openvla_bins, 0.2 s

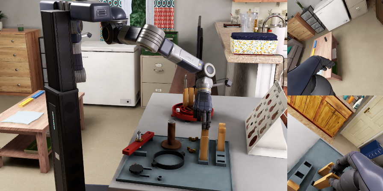R 263 129 1356, 1 95 32, -20 31 -93, 3, tips 15 38 124, 24 55 126, 6 56 125, -10 41 58, -21 40 53. L -440 -238 2169, 6 97 25, 20 23 -95, 96, tips 15 12 123, 21 -106 124, 4 -106 125, -13 -107 122, -28 -104 102. Base. Camera 715, -1 -95 -32

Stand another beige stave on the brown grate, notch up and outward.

128 126 127 128 130 129 0 128 128 128 128 128 128 128 128 128 128 128 128 128 128 128 128 128 128 128 128 128 255 128 128 128 128 128 128 128 128 128 128 128 128 128 128 128 128 128 128
